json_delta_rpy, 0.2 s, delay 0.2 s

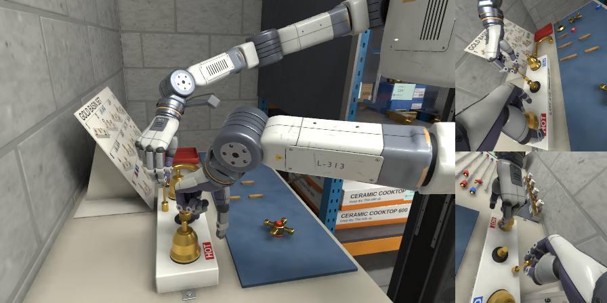R 693 -34 124, 3 4 -100, 49 87 5, 3, tips 16 38 124, 24 60 125, 6 52 124, -10 43 56, -22 42 51. L 613 116 97, 0 0 -100, -48 88 0, 41, tips 15 -8 125, 15 -84 126, 6 -44 74, -10 -40 66, -22 -39 59. Base. Camera 680 586 416, -20 -92 -35, -98 21 2

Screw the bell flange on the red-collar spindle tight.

{"right": {"grip": 0.00}, "left": {"position": {"x": -29.9, "y": -10.1, "z": -5.7}, "rotation": {"roll": -0.2, "pitch": 0.2, "yaw": -5.9}, "grip": 0.26, "thumb": {"thumb_x": 0.9, "thumb_y": 0.3, "thumb_z": -0.9}, "index": {"index_x": 1.1, "index_y": 9.2, "index_z": -1.0}, "middle": {"middle_x": 0.3, "middle_y": -0.3, "middle_z": -1.0}}}
